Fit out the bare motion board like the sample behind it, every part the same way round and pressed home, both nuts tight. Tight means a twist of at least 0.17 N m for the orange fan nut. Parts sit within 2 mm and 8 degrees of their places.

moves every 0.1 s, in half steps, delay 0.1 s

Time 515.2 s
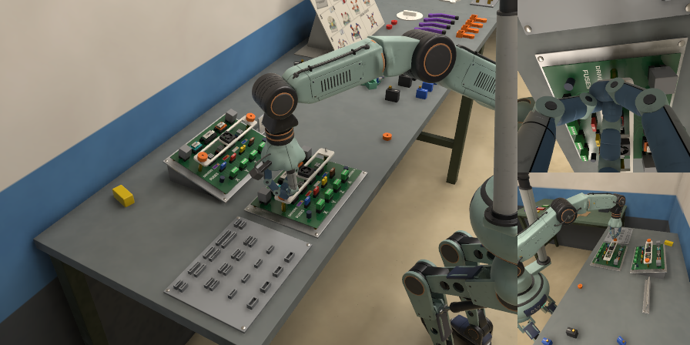C536 R507687495508600506464497593005t500496643i510488640m512503635e582621525

Rt500478504i516521507m466515511
Rt500479505i517521507m469514511
Rt500486503i516521508m480507506
Ri515522508
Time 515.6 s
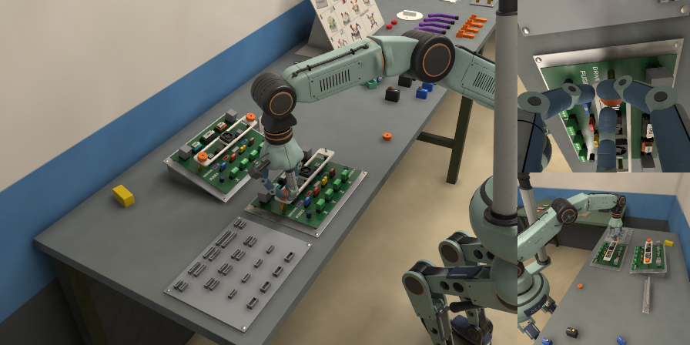C536 R507686495507600506464497593024t500478646i516494640m485514644e582621525

Rt500499500i515524508m497499501
Ri515526508m500499500
Ri516529508
Rt500501500i517531508m501499500
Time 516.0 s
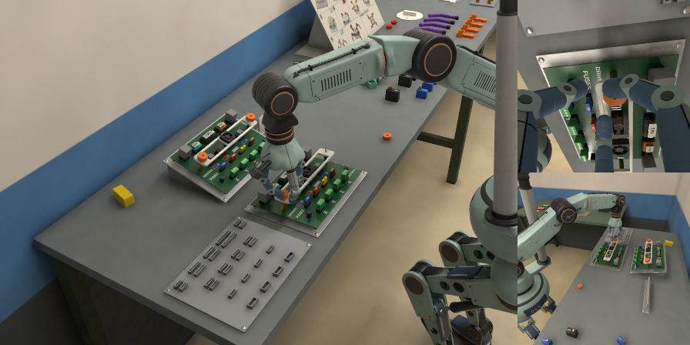C536 R507686495507600506463498593033t500473647i518497641m476515646e583621525

Ri518532508
Ri519534508
Ri521536508
Ri522539507
Ri523541507m501499500
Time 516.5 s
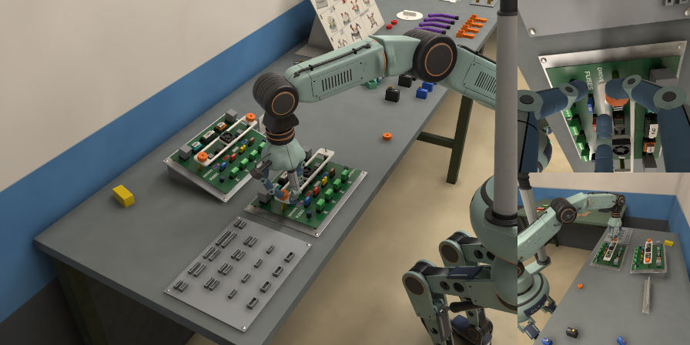C536 R507686494507600505463498593032t500474647i519500642m477514646e583620525

Ri524542506
Ri525544506
Ri526546505
Ri527547505
Ri527549504
Ri527550503
Ri528552502
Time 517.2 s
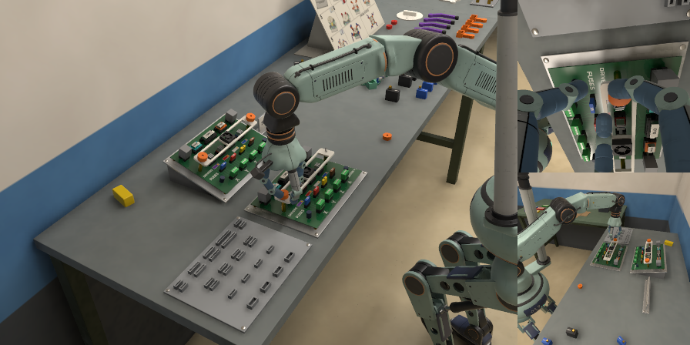C536 R508686494507600505463498593032t500474647i519503643m478513646e583620525

Ri528553502
Ri528554501
R484514521i528555500
R471524531i527556500
R464530538i527557500
R468528537
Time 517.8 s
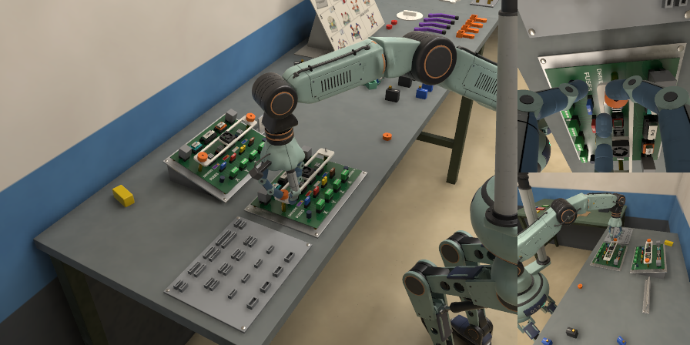C536 R506686495507600505463498593031t500474647i517507642m478513646e582622525

Ri506511500
R500502503501500502500t500504499i483473501
Rt500506498i478466501
Ri484472499
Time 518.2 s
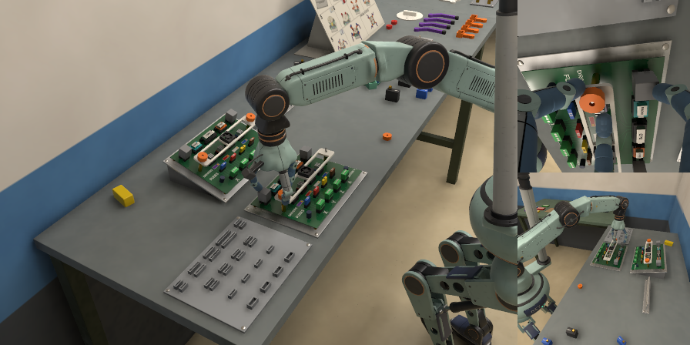C536 R503689499507600505464497593058t500470648i536543648m478513646e580625526

Rt500508498i481470497
Rt500510498i479468495
R505504496t500512497i477465493
Rt500513497i475463491
